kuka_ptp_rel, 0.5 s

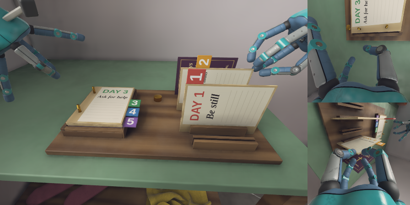R joints 58 50 -50 86 114 -70 -18, 496 -134 131, -11 73 -68, 63 58 52, 22, tips 0 -18 123, 18 0 122, 0 18 122, -18 0 123. L joints 57 90 -67 130 -107 45 -70, 425 301 112, 40 -30 -86, -64 -77 -3, 31, tips 0 23 123, 96 0 108, 0 -22 123, -96 0 108. Torso joints 403. Base. Head 12 34. Camera 164 18 234, 82 17 -55, 20 -98 0

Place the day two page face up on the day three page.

R: PTP_REL {A1 -0.51, A2 -2.02, A3 -0.99, A4 -0.08, A5 -1.74, A6 1.73, A7 0.61}
R: GRIP(10.9)
R: SET_thumb({thumb_x 0.0, thumb_y 6.0, thumb_z 0.2})
R: SET_index({index_x -4.2, index_y 0.0, index_z 1.1})
R: SET_middle({middle_x 0.0, middle_y -4.7, middle_z 1.1})
R: SET_ring({ring_x 5.0, ring_y 0.0, ring_z 0.8})
L: GRIP(31.8)
